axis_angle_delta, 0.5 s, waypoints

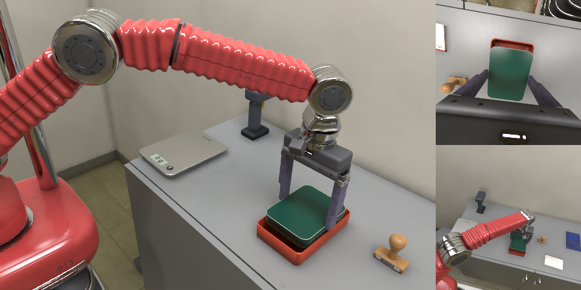R 499 528 67, 1 -1 -100, -100 0 -1, 112. Camera 812 1 591, -64 56 -53, 66 76 0

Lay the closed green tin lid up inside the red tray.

position: 0.0 -0.1 -1.1; rotation: -0.10 0.10 0.99 0.5; gripper: 10.2
